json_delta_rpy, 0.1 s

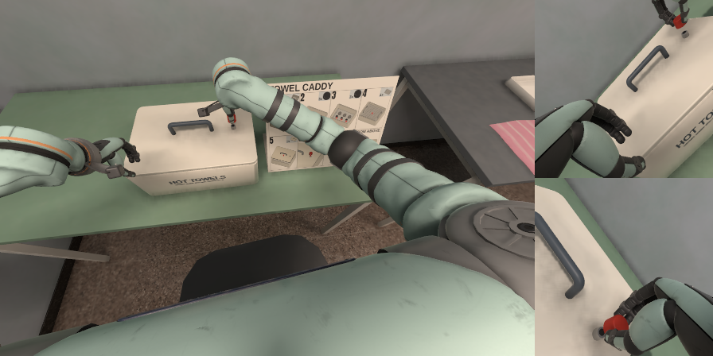R 542 -8 983, 2 -1 -100, 100 9 2, 15, tips 13 24 104, 17 52 105, 3 52 105. L 402 245 1007, -1 0 -100, -100 8 1, 29, tips 13 -19 104, 18 -60 105, 3 -60 105. Base. Camera 97 -14 1404, 45 -12 -88, -22 -97 2

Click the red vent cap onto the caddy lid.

{"right": {"position": {"x": -0.2, "y": 0.4, "z": -4.6}, "rotation": {"roll": -0.1, "pitch": -0.4, "yaw": 0.1}, "grip": 0.00}}
